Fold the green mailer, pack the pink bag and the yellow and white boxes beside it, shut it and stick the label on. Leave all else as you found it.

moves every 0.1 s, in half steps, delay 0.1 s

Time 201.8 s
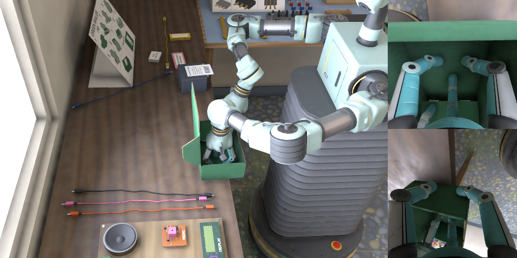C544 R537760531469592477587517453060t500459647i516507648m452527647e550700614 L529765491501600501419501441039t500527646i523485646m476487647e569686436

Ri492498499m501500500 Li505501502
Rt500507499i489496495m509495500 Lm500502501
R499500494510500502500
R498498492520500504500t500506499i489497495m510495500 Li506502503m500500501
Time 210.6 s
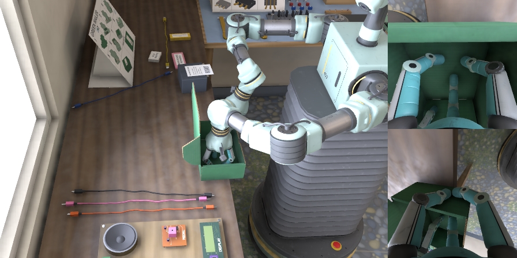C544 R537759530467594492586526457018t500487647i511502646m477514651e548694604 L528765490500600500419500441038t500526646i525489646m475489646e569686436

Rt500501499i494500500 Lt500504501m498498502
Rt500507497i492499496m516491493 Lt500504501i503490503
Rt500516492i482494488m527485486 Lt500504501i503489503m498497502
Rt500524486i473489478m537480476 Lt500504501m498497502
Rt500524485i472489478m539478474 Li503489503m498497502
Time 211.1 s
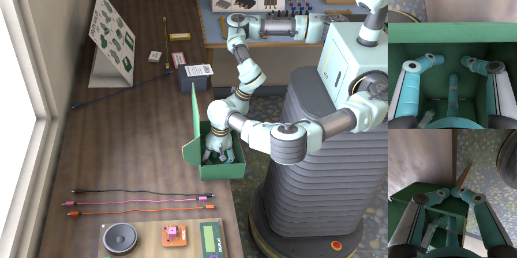C544 R537760530467594492586526457015t500488647i508499645m477513650e548694603 L528765490500600501419500441039t500528646i525488646m475488647e569686436

Ri474491481m538478474 Lm498497502
R502500499500498500500i475492482m536478475 Li502488502m498496502
R504500498496498500500m532481478
R504498498488498499500i475490481
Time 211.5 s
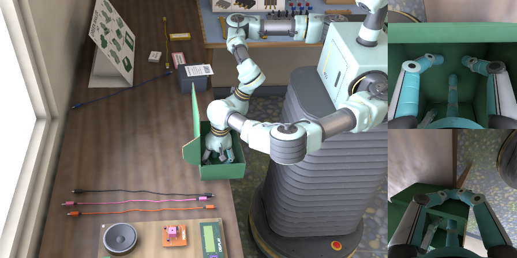C544 R537760530467594492586526457004t500490645i505499644m487507646e548694604 L528765490500600500419500441040t500528647i525487646m475487647e569685436

R502498499481500498500 Lm498496502
R502500499479498497500 Li502491503
R502500499476498496500 Li502493503
R500500500474498497500 Lm498495502
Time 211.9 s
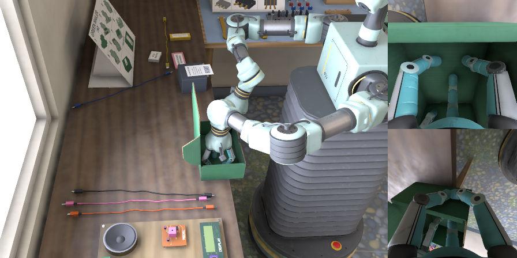C544 R537760531469593483587521455004t500490645i506498644m487507646e549699610 L528765490500600500419500441042t500529647i524482646m475488647e569685436

R500500500475500498500 Li502496503m498494502
R502500499479500499500 Li502496503
Lt500501501i502497503m498493502
Li502498503
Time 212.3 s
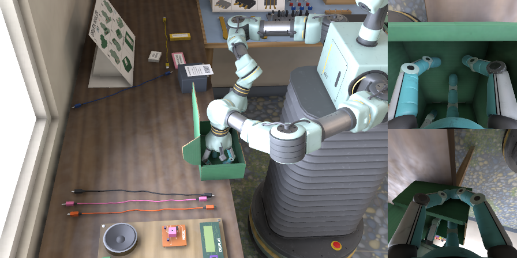C544 R537760531470591472587514452004t500491645i506498644m487508646e551704617 L528765490501600500420500441042t500529647i523481647m476487647e569685437

R501498497496498500500
Li502499502m498494501
R501498497500498500500 Li502500502
R502498495513500500500 Lt500500499i502501502
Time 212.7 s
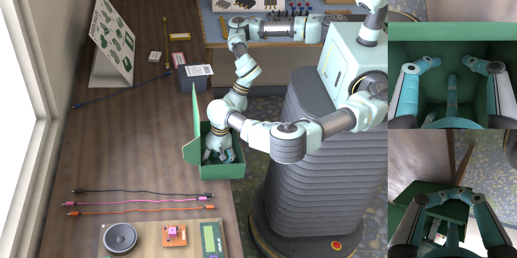C544 R537760531470591470587513452004t500491645i506498644m488508646e552704618 L528765490501600500420500441043t500529647i523481647m476485647e569685437

R501496493528500503500
R503496492536500505500 Lt500499500i503502502
R501494493536500505500 Lt500499500i503503502m498496501
R502496495524498504500 Li503503502m498497502
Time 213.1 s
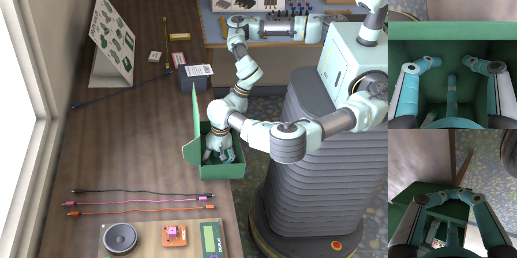C544 R537760530468594484586522455004t500491645i506498644m488507646e548697607 L529765490501600500420501441043t500529647i523482647m476484647e569685437

Ri475490480 Lt500499500i503504502
R502496499504500500500 Lt500498500i504505502m498498502
Li504505502m498499502
Li504506501m498499501
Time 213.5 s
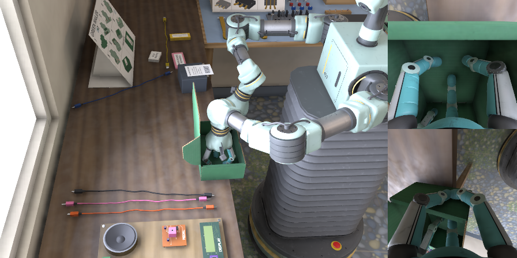C544 R537760530467594492586526457004t500491645i506499644m488507646e548695603 L529765490501600500420501440042t500529647i524483647m476484647e569685437

Li504507501
L505498496t500491500i494508500m507505500
L505454496t500488500i491509500m510507500
L504410498512500503500t500493500i495505500m506504500
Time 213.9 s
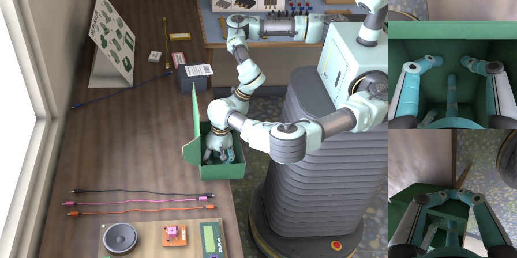C544 R537760530468594492586526457003t500491645i506499644m488507646e548695603 L529764490501600500420501441029t500521647i520489647m480488647e569685436

L502368508532498507500t500490496i486507494m514509494
L504364518558498511500t500481490i476513485m523514485e559482424
L504374527581496513500t500498499i497502499m503502499e578520406
L498394538598496516500t500496499i495503498m505503498
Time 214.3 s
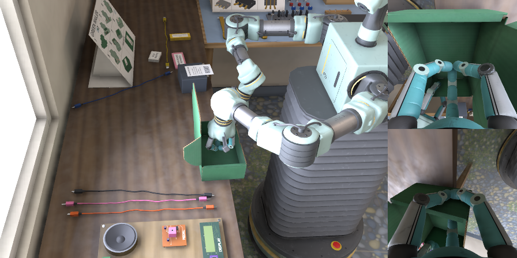C544 R537760530467594492586526457003t500491645i506499644m488507646e548694603 L529743493496596527420513442000t500509642i506497641m494497641e578680425

R500500500 L492412554607496516500t500505503i504497504m496497504
L482440579607496516500t500496499i494503498m506503498
L473470608602494516500t500506503i507496504m493496504
L470506629593494514500
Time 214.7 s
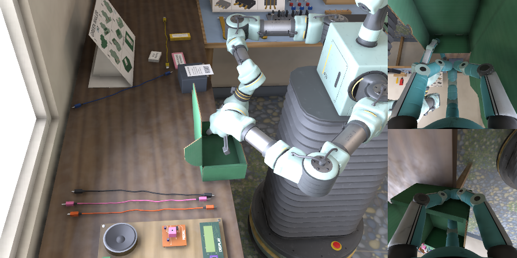C544 R537760530468594492586526457003t500491645i506499644m488507646e548694603 L526731507488563577419538456002t500510644i507496643m493496643e587697416

L469538638578494512500
L476562619557494509500
L484578585533496504500
L494572549
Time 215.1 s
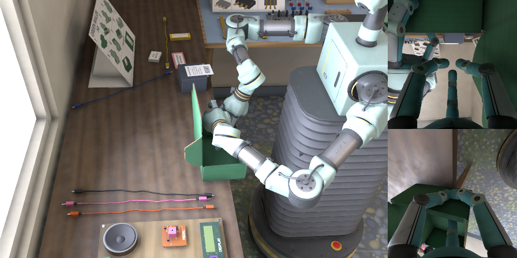C544 R537760530468594492586526457003t500491645i506499644m488507646e548694603 L521738527483530594418548470016t500516646i514492646m486492646e585721426

hold
L504518509
hold
L504500503
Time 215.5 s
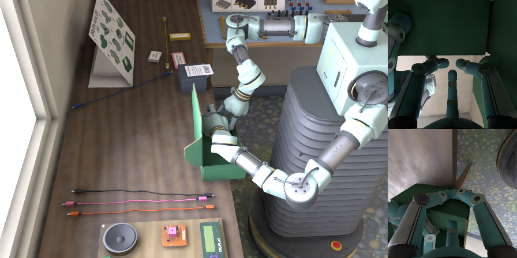C544 R537760530468594492586526457003t500491645i506499644m488507646e548694603 L521744529483528594418548471016t500516646i514492646m486492646e586726429

hold
hold
hold
L502496504
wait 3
L507506497501496502500
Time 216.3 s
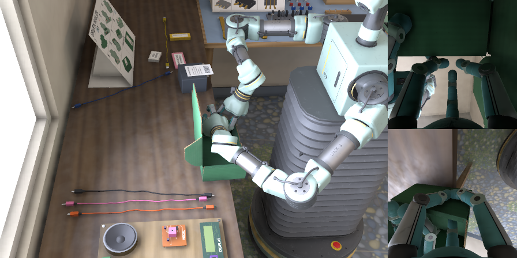C544 R537760530468594492586526457003t500491645i506499644m488507646e548694603 L521744530483528594418548471016t500516646i514492646m486492646e585725429

L509514491
L509522491500496500500
L506522495
L504524498500498500500
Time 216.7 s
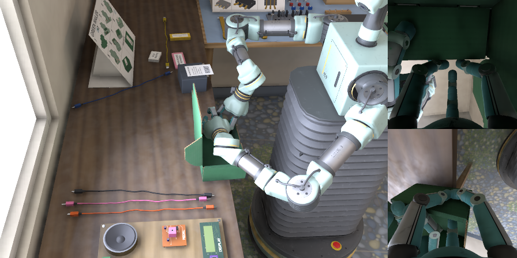C544 R537760530468594492586526457003t500491645i506499644m488507646e548694603 L522746528481528594418548469014t500516646i509490645m486492646e587727428

L503526501
L503532501i507502502
L504536503t500502501i507502502
L505536502t500504502i509503503
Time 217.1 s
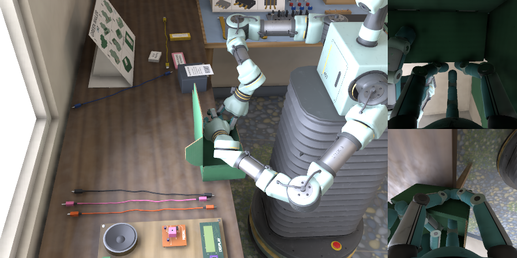C544 R537760530467594492586526457004t500491645i505499644m488508646e548695603 L522747528480527594417547469013t500512645i507486645m486492646e588729428

Li511505503
Lt500507503i512507503
Lt500508503i513508503
Lt500509504i514508503
Lt500510504i515509503
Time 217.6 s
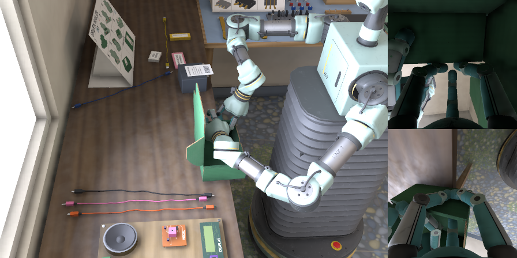C544 R537760530467594493586526457004t500491645i505499644m488508646e548695603 L521748528480527594417547469013t500511645i507486645m486492646e588729428

L508512503t500511504i516510503
L509476500t500512504i517510503
L516444482487500495500t500512504i518510503
Rt500520488 L527420450466504494500t500509503i518509503
Ri475490481m525483480 L540410415445506490500t500497499i506503500
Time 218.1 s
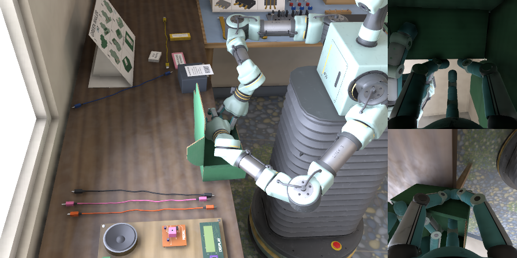C544 R536760530468594492586526457003t500491645i505499644m488508646e548694603 L523743526481531593419548467024t500523649i521496648m486492646e587720424

L550420386431508488500t500493498i493496499
R499498507 L552434370427508486500i490495499
R489498514500502500500 L550448362432506487500i491495499
R476500524500504500500 L546460357439504489500
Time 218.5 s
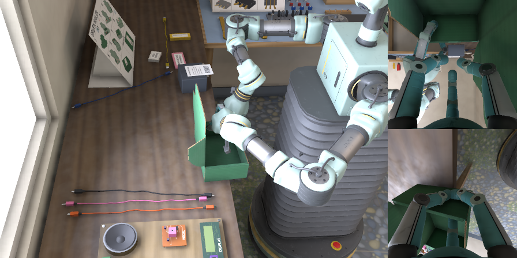C544 R537760530467594492586526457003t500491645i505499644m488508646e548694604 L530732507487564575420538454018t500517647i517493647m486492646e590693413

R467498533500506500500 L543470356448504489500
R462498537500508500500m525482480 L542474354454502491500
R458496542500510500500 L543478352456502492500
R455498545500510500500m524481480 L536482379464502495500
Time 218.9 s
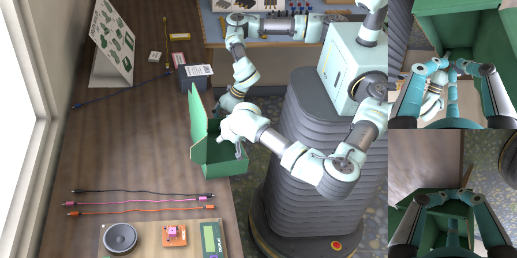C544 R531760535467594494585526454004t500491645i506498644m489509646e548694609 L537727481492584553421527445017t500517647i514492647m486492646e599682407

R452498549500510500500 L524488425478500495500
R451498547500512500500
R450498548498512501500
R452498544500510500500
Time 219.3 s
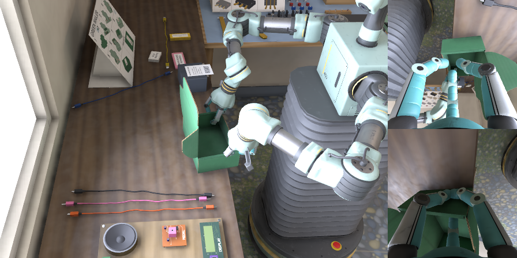C544 R523760543467594496582526448004t500491645i506498644m490509646e550694615 L541726468494590542421522442017t500517647i514492647m486492646e603679405

R456498543500510500500e506496522
R462496537501508502500e505494520
R467496533501508502500e504496514 Le494492505
R476498524500506500500e503500512
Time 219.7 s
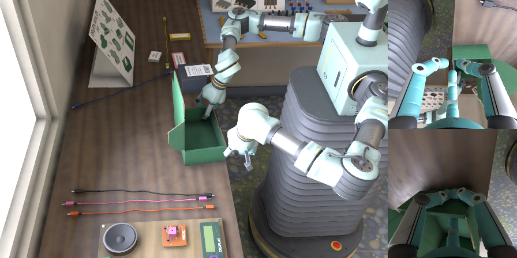C544 R515760550467594498579526444004t500491645i506498644m490509646e551693619 L541726468494591542421522442017t500517647i514492647m486492646e603679405

hold
hold
hold
hold
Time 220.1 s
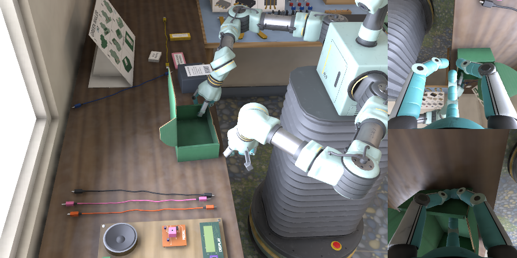C544 R512760552467594498577526442004t500491645i506498644m490509646e551693620 L541726468494591542421522442017t500517647i514492647m486492646e603678405

hold
hold
R504496505
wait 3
R502498504
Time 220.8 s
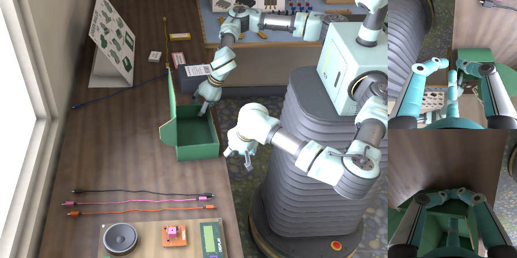C544 R513760553467594498577526442004t500491645i506498644m490509646e551693621 L541726468494591542421522442017t500517647i514492647m486492646e603678405

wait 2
Rt500512494i485494491m514489491
Rt500501499i498499499m501499499
Rt500499500i501501500m499501500
Rt500498500i502502500m498501500
